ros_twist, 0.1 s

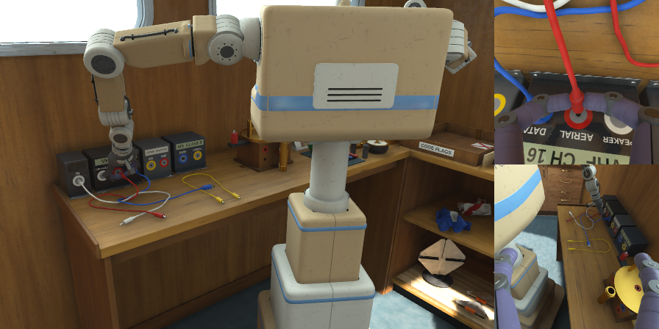R 319 -117 451, -26 86 -44, 93 34 11, 126, tips 0 -74 146, 0 74 147. L 306 618 49, 51 16 -85, -50 85 -14, 8, tips 0 13 129, 0 -11 130. Base. Camera -967 343 562, 93 -11 -35, -11 -99 2

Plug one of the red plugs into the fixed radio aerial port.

right_twist: {linear: {x: 0.000, y: 0.000, z: 0.000}, angular: {x: 0.00, y: 0.00, z: 0.00}}
right_gripper: {position: 0.126}
right_thumb: {thumb_x: 0.000, thumb_y: 0.000, thumb_z: 0.000}
right_index: {index_x: 0.000, index_y: 0.000, index_z: 0.000}
left_twist: {linear: {x: 0.032, y: 0.014, z: -0.008}, angular: {x: 0.00, y: 0.00, z: 0.00}}
left_gripper: {position: 0.000}
left_thumb: {thumb_x: 0.000, thumb_y: 0.000, thumb_z: 0.000}
left_index: {index_x: 0.000, index_y: 0.000, index_z: 0.000}
cmd_vel: {linear: {x: 0.000, y: 0.000}, angular: {z: 0.00}}
